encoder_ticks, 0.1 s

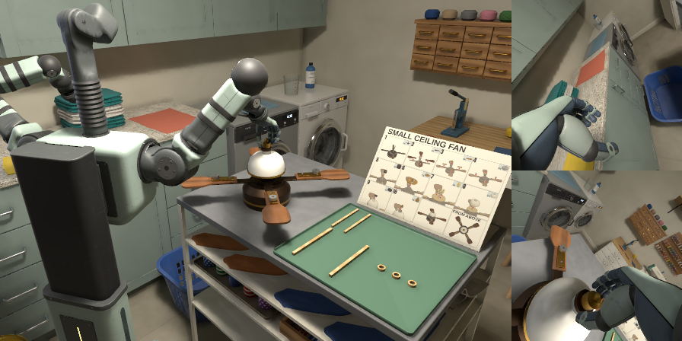R joints 170 41 14 119 51 -4 -12, 473 -356 233, 0 0 -100, 92 -40 0, 44, tips 13 11 105, 18 67 105, 4 68 106, -11 68 102. L joints 170 62 44 123 79 -9 -28, 426 331 282, 0 0 -100, -99 -17 0, 48, tips 13 -9 104, 17 -70 106, 4 -70 105, -10 -71 103. Torso joints 726. Base. Camera -764 -667 712, 87 25 -42, 27 -96 -1
3981,2510,2203,3398,2624,2001,1910,44,13,11,105,18,67,105,4,68,106,-11,68,102,3981,2752,2543,3445,2942,1950,1725,48,13,-9,104,17,-70,106,4,-70,105,-10,-71,103,726,0,0,2048

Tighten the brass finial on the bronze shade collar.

3985,2634,2263,3386,2673,2005,1735,44,13,11,105,17,68,105,4,68,105,-11,68,102,3982,2752,2543,3446,2942,1950,1726,48,13,-9,104,18,-70,105,3,-70,106,-10,-71,103,727,0,0,2048
